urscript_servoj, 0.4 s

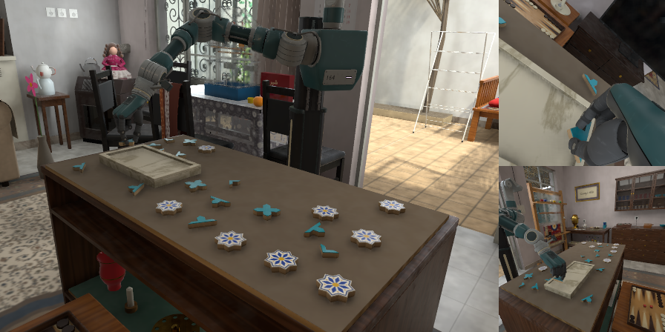R joints 63 123 -98 88 -98 27 -141, 175 -747 898, 0 0 -100, 50 -87 0, 5, tips 15 33 124, 15 61 126, 6 44 63, -10 42 56, -22 41 51. Torso joints 667. Base. Camera 1381 -750 1229, -90 29 -33, 30 95 3
servoj([1.0967, 2.1491, -1.7045, 1.5390, -1.7144, 0.4778, -2.4631])
rq_move(242)
set_thumb([0.015, 0.033, 0.124])
set_index([0.015, 0.061, 0.126])
set_middle([0.006, 0.044, 0.063])
set_ring([-0.010, 0.042, 0.056])
set_little([-0.022, 0.041, 0.051])
set_torso([0.667])
set_base([0.000, 0.000, 0.0000])

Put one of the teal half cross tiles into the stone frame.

servoj([1.1102, 2.1383, -1.7447, 1.4944, -1.6634, 0.4443, -2.5282])
rq_move(255)
set_thumb([0.016, 0.042, 0.122])
set_index([0.017, 0.052, 0.123])
set_little([-0.021, 0.041, 0.052])
